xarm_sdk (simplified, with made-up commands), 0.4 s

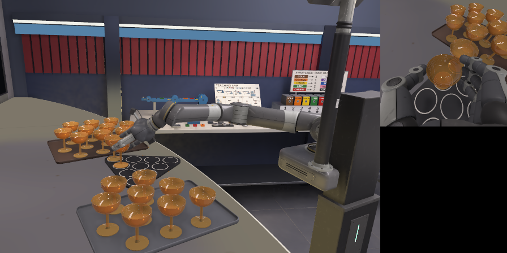R 457 783 116, 59 56 -58, 69 -73 0, 78, tips 0 -50 176, 30 45 178, 0 51 178, -30 44 178. Base. Camera -777 1115 575, 84 -45 -29, -46 -88 3
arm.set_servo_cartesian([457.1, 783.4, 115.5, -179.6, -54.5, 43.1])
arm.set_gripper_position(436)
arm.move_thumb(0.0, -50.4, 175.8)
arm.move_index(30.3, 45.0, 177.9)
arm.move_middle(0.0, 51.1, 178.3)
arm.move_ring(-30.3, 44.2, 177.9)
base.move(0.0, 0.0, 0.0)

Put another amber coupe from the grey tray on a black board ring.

arm.set_servo_cartesian([458.2, 784.2, 110.8, -179.5, -54.6, 43.0])
arm.set_gripper_position(350)
arm.move_thumb(0.0, -46.5, 175.8)
arm.move_index(30.3, 44.1, 177.8)
arm.move_middle(0.0, 43.0, 177.3)
arm.move_ring(-30.3, 43.5, 177.9)
base.move(0.1, 0.0, 0.0)
